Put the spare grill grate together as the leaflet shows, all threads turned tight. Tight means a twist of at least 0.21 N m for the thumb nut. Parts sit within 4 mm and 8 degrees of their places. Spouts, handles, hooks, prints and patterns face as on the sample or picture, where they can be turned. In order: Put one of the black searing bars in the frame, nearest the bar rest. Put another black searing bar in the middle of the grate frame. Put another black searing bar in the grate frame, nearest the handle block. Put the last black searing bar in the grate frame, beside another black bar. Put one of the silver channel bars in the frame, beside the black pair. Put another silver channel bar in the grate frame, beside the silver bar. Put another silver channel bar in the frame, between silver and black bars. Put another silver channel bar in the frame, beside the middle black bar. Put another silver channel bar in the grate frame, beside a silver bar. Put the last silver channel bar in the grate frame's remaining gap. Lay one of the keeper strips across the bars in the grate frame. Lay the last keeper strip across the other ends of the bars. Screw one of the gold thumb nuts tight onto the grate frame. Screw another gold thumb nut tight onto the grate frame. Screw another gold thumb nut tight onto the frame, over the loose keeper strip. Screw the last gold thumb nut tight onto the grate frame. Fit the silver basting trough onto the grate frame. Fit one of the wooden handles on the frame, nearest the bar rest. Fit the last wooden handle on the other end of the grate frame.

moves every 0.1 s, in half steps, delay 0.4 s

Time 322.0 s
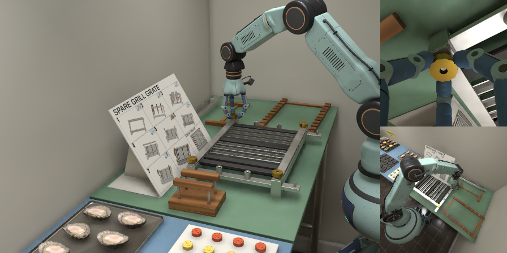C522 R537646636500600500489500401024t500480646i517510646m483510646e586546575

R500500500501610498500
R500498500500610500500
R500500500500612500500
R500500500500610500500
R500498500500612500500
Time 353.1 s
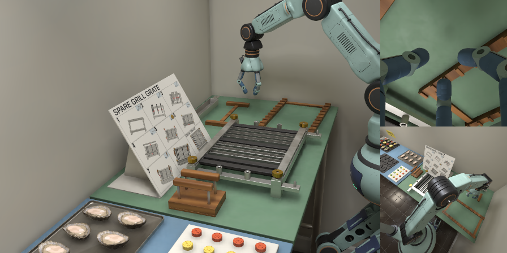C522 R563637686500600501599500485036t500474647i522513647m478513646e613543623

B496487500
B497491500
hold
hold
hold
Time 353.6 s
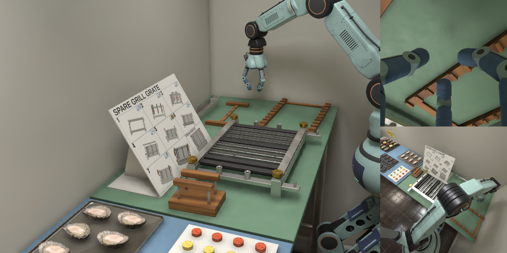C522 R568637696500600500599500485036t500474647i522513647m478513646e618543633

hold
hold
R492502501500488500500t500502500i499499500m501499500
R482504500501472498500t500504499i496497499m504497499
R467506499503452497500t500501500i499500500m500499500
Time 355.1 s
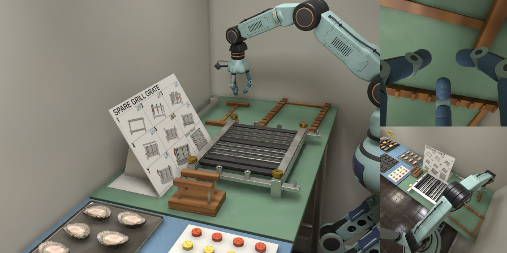C522 R545641697503600507549492587032t500476647i521512646m479512646e605556636

R440512500505406504500
R442512502506406502500
R442512502505410504500
R445510501505416504500
R452510502505426504500
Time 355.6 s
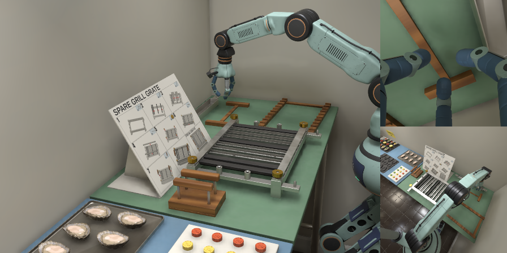C522 R529645697494599511466488593032t500476647i521512646m479512646e599565637

R466508501503446503500
R479506501502466501500
R489502501502482501500
hold
hold
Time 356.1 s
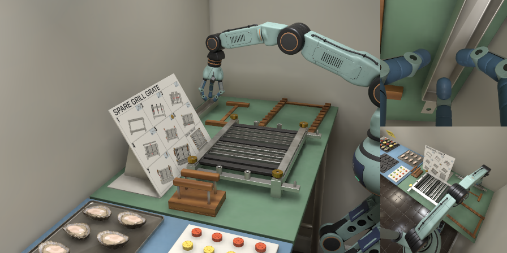C522 R515647697485599507413484547032t500476647i521512646m479512646e594578640

hold
R496506489
R491512477500502500500
R484518463
R479524457
R482528465
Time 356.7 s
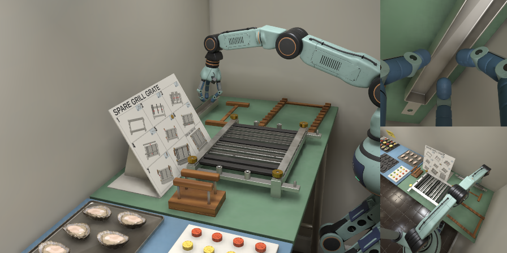C522 R513648697484599507410483540032t500476647i521512646m479512646e593580641

R491526477
R496528489
R498528496
R498528499
R500524500
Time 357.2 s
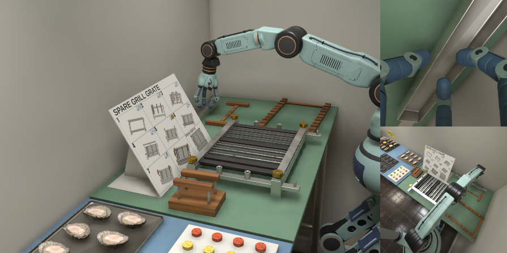C522 R509654687484599507410483541032t500476647i521512646m479512646e591578636

R500514500
hold
hold
R500498500500502500500t500505500i496498500m503498500
hold
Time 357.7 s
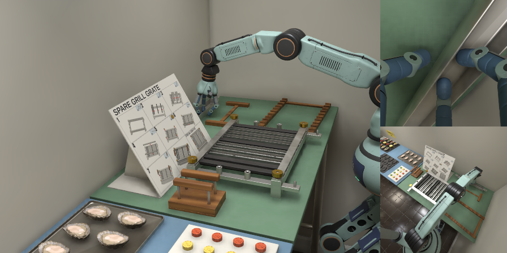C522 R509661686484599507410483541032t500476647i521512646m479512646e590580636

R500500500t500505500i496498500m503498500
Rt500505500i496498500m504498500
Rt500505500i496498500m504498500
Rt500505500i496498500m504498500
Rt500505500i496498500m504497500
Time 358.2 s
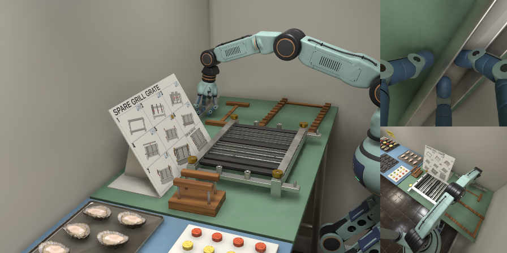C522 R509661686484599507411483542024t500481647i518510646m482511646e590580636

Rt500505500i496498500m504497500
Rt500505500i496498500m504497500
Ri496498500m504498500
Rt500500499i496497500m504497500
Ri500500499m505497500
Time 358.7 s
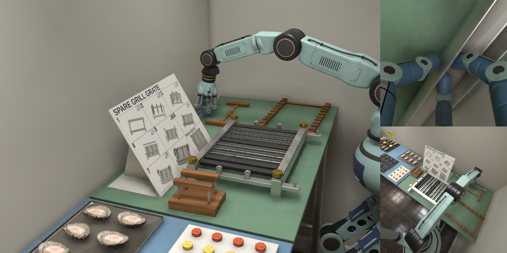C522 R509661686484599507411483542011t500488647i512507647m488507646e590580636

Ri501500499m505496499
Ri499499499m504497499
Rt500510495i488492493m511493492
Rt500518490i478487485m521487483
Rt500523485i473484478m526484476
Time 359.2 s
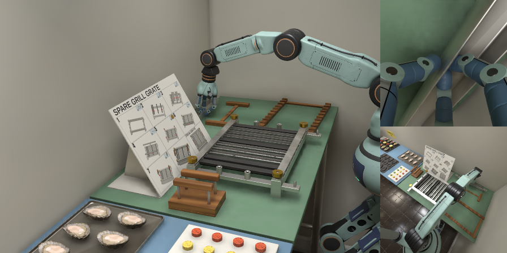C522 R509661687484599507411483542006t500488647i510506646m492505648e590580636

Rt500522486m525484478
hold
R500496500
R500488500
R500478500
R500470500
R504466498
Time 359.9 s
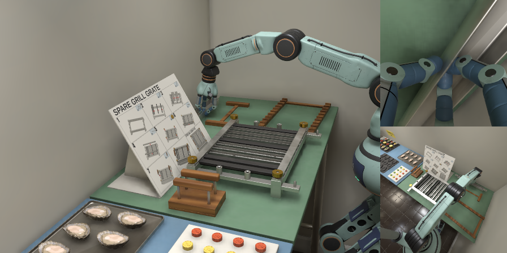C522 R509661686485599507411483542000t500491645i506504645m495504645e590580636

R512452495
R520438491
R531422484
R543416473
R560432456
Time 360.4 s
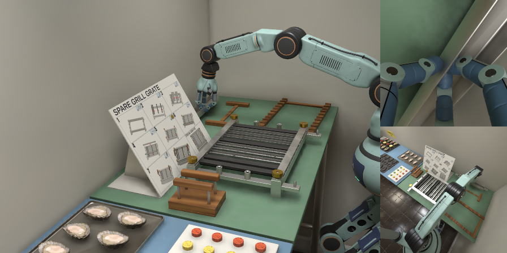C522 R510655686485599507411483542000t500491645i506504645m495504646e591575635

R575458440
R580480431
R578490427
R573498420
R564498413
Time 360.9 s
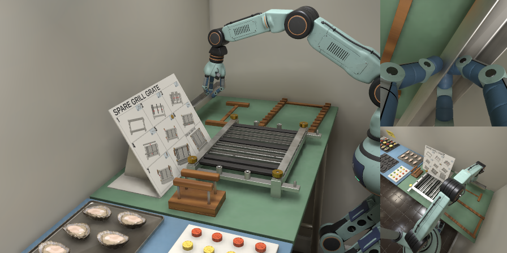C522 R521637678484598507411483542000t500491645i506504645m495504646e603551626

R553498407
R544498402
R535498400497498500500
R529498395
R525498394
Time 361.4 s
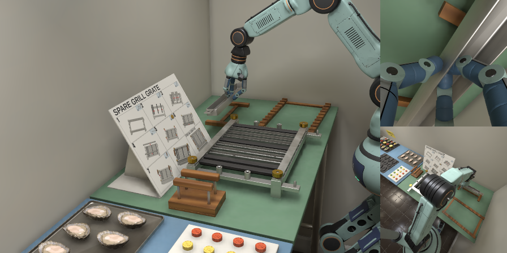C522 R541636657484598508411482542000t500491645i506504645m495504646e618533611

R522500394
R519500394
R521498393
R519498394
R521500396
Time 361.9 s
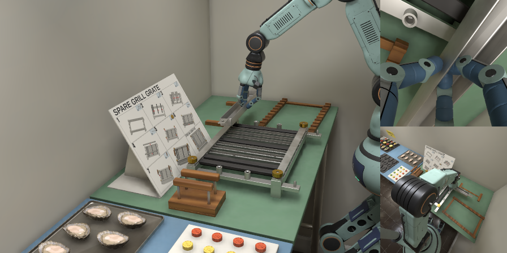C522 R550636629484598507411482541000t500491645i506504645m495504646e629525600

R521500396
R522500397497498500500
R528498399496498502500
R538500400
R552502405
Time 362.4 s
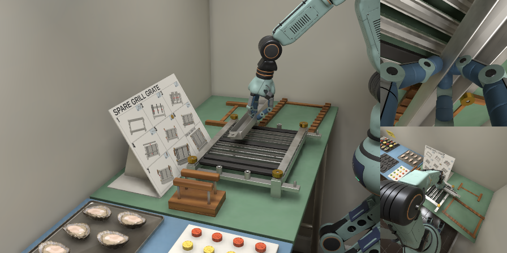C522 R556637599484598507411482541000t500491645i506504645m495504646e635522593

R564502415
R578504427
R588504437
R590504447
R588508453
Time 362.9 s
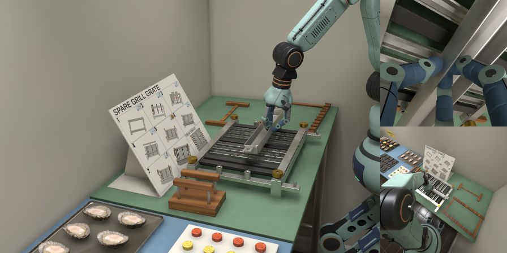C522 R567638573483598505410482541000t500491645i506504645m495504646e642520590

R568524465
R545540477
R523542488
R505532497
R500514500500500500500
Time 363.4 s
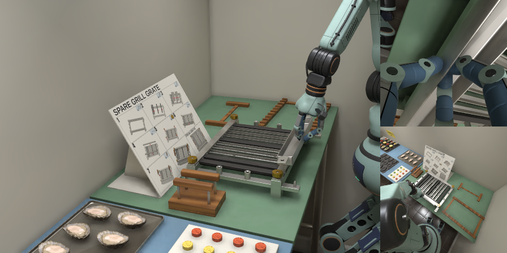C522 R590640557482598505411482541000t500491645i505504645m495504646e650519593

hold
R500498500
hold
hold
R502502501
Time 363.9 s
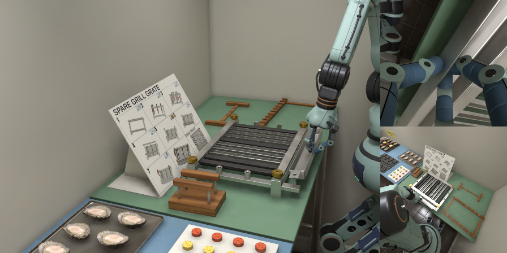C522 R594649555483598505410483541000t500491645i505505645m495504646e645520589

R503506503
R504510501502500501500
R504508501
R503504500
hold
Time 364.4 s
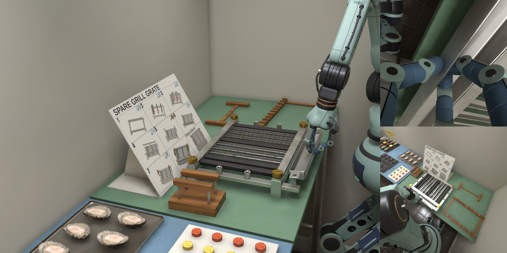C522 R594649555483598505410483541000t500491645i505505645m495504646e644520589

hold
hold
hold
R500500500
R500502500
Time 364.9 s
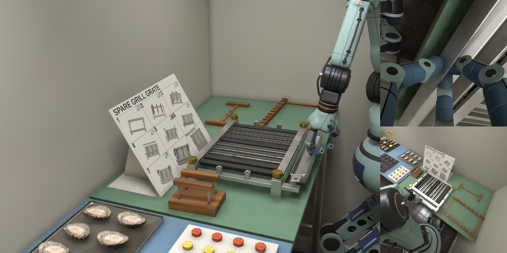C522 R595651555483598505410482541000t500491645i505505645m495504646e643520588

R500504500
R500506500
R500508500
R500508500
R500508500
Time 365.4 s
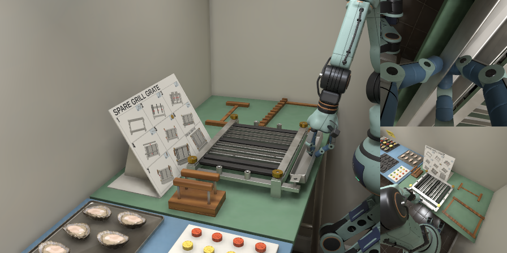C522 R595652555483598505410482541000t500491645i505505645m495504646e642520587

R502506501
R502506501
R500506500
R500508500
R500506500
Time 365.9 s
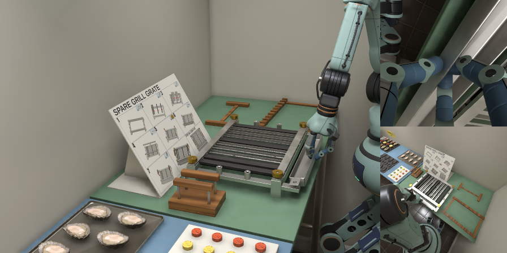C522 R595655555483598505410482541000t500491645i505505645m495504646e640521586

hold
hold
R500500500t500521487i476485480
R500500500500502500500t500513492i484489487m516489486
Rt500498498i501499497m499499496
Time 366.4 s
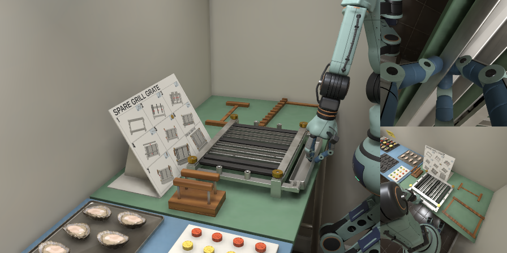C522 R595657555483598505410482541000t500491645i505505645m495504646e638522584

Rt500488501i513506501m486506500
R500494500500498500500t500486501i514507502m486507501
R501490498t500488502i512506503m486507503
R500488500t500496501m494503502
R500488500
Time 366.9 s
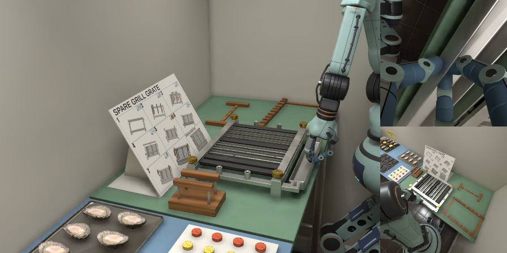C522 R594657555483598505411482542003t500488645i507505644m493505644e638522584

R502488501
R500488500
R500480500
R500474500
R500472500
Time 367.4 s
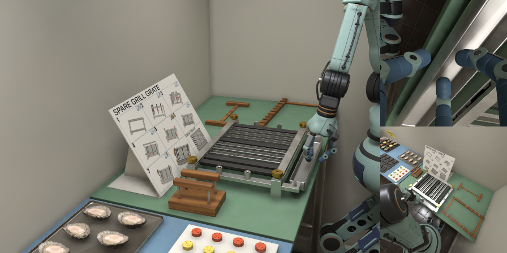C522 R595654555483598505410482541031t500476647i520512647m480512647e641521586

R500474500
R500484500
hold
hold
hold
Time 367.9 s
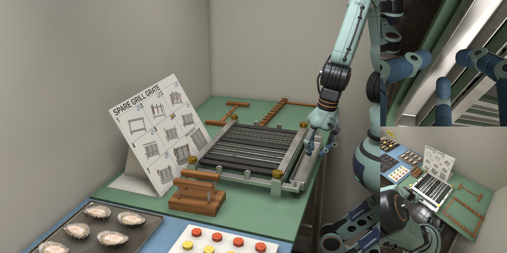C522 R595648555483598505410482541031t500476647i520512647m480512647e646519590

hold
B501502500
B502507500
B503514500
B505521500
B507527500
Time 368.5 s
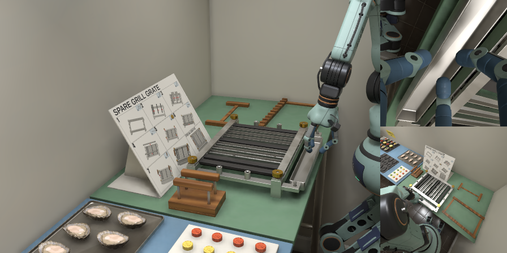C522 R595647555483598505410482541031t500476647i520512647m480512647e646519590

B508531500
B509533501
B509533501
B508531500
B507527500
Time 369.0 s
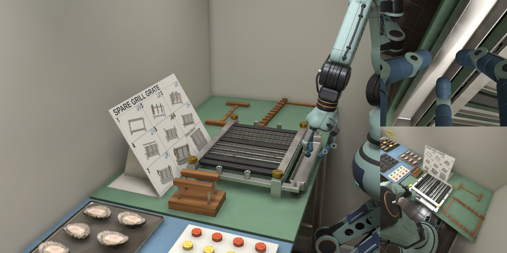C522 R590647544483598505410482541031t500476647i520512647m480512647e642519579

B506523500
B504516500
B502509500
hold
hold
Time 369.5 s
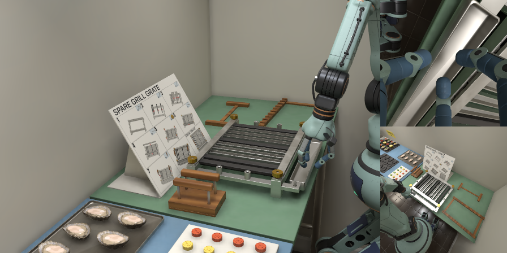C522 R583647529483598505410482541031t500476647i520512647m480512647e635519564

hold
hold
hold
R496486499t500493500i507504500m494504500
R488470498500502500500
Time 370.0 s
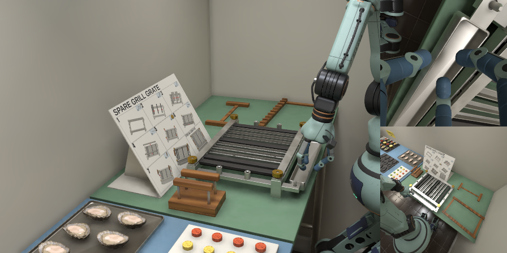C522 R583647527483598505410482541031t500476647i520512647m480512647e634519562

R467464496498510499500i505503500
R443468494498522499500
R418476490497544497500t500499500
R404486488493562496500
R395492489493564496500
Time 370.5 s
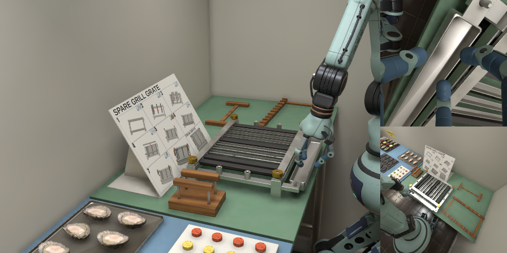C522 R579642526483598505412483544044t500470647i526515647m474515647e636519563

R392494489494560498500
R391494488494560498500
R391494488494560498500
R388494488493560499500
R391494488493558499500
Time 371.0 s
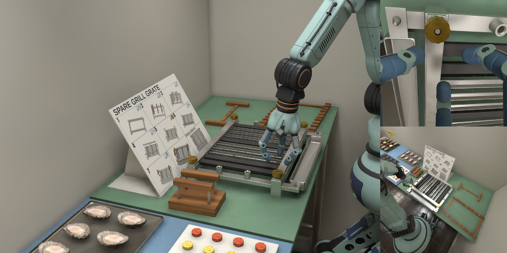C522 R553637523491599507445489583045t500469647i526515647m474515647e619524554

R390492490494560498500
R390494490496558499500
R398494489496554499500
R412494490494546501500
R435496494496534502500
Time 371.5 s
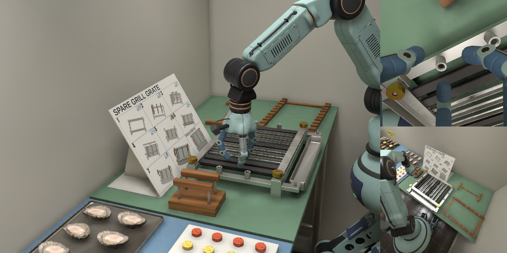C522 R524635520498600504498496600045t500469647i526515647m474515647e598537548

R460498495497522500500
R480498496497510500500
hold
hold
R502500501502500501500
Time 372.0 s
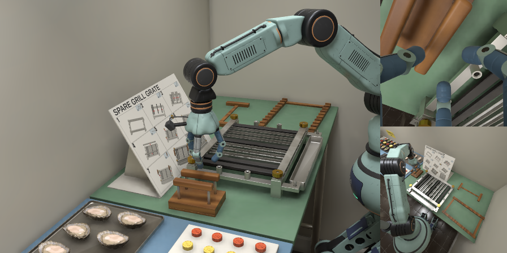C522 R503634517501600500536499593045t500469647i527515647m474515647e583552544

hold
hold
R498514499t500502499i498499499m502499499
R498530499t500505498i494497498m506496498
R500538500t500501500i499500500m501499500
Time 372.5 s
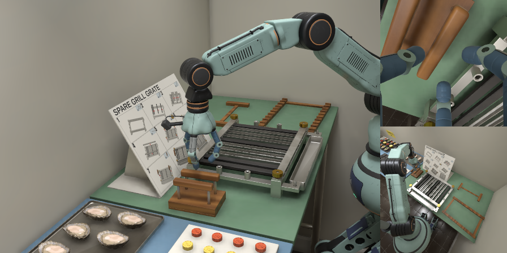C522 R502634517500600500537500593045t500469647i527515647m474515647e582553544

R500536500t500502500i497498499m503498499
R500532500t500499501i502501501m498501501
R500526500
R500516500
hold
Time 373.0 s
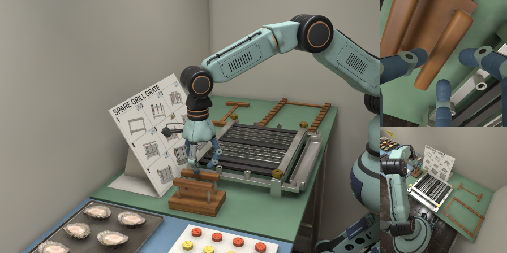C522 R502642517500600500537500593039t500472646i523514646m477513646e581555544

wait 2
Rt500505500i496497500m505497500
hold
Rt500505500i496497500m505497500
Rt500505500i496498500m505497500
Rt500505500i496498500m505497500
